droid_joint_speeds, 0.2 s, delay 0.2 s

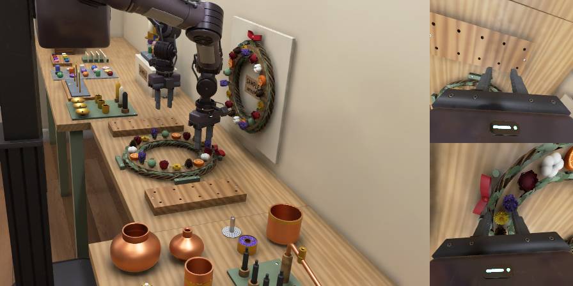R joints 73 -3 -121 60 -56 -1 41, 462 25 36, 0 0 -100, -89 -46 0, 43. L joints 83 55 -120 107 -56 -14 60, 386 257 101, 0 0 -100, 98 19 0, 38. Torso joints 857. Base. Camera -73 -1307 664, 37 84 -40, 93 -37 7

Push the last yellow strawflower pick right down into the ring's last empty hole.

[0.07, 0.05, 0.04, 0.11, -0.05, -0.01, 0.04, 0.61, 0.00, 0.00, 0.00, 0.00, 0.00, 0.00, 0.00, 0.65, 0.001, 0.000, 0.000, 0.00]
